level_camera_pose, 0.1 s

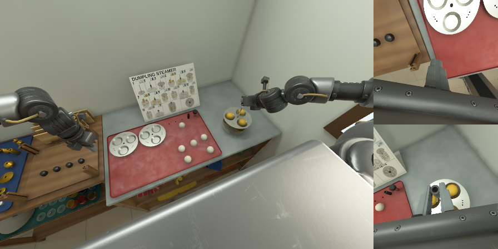R 306 497 516, -9 69 72, 99 0 12, 16. L -424 558 265, 0 100 0, 99 0 -14, 0. Base. Head -22 54. Camera 746, 0 81 58, 100 0 0
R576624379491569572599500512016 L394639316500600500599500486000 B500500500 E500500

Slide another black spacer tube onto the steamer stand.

R578625379491568573599500512009 L394640316500600500599500486000
